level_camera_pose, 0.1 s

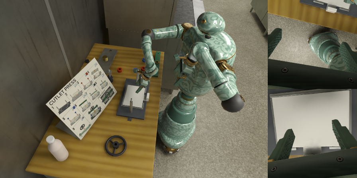R 56 992 873, -41 91 0, 3 1 100, 72. L 265 713 716, -33 94 5, 16 0 99, 110. Base. Camera 2051, 2 76 65, 100 -3 0
R514748468459591500503501600072 L566678429467594505516500599110 B500500500

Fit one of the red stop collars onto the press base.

R501745473455589496494501600072
